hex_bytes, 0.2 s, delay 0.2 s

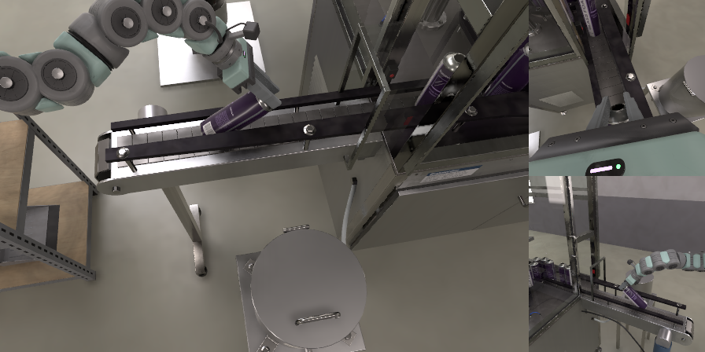R 29 671 526, 62 78 -6, 7 -13 -99, 30. Camera 820, 1 90 44, 100 -1 0

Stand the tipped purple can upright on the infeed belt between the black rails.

89A81379780C9C385DFFF
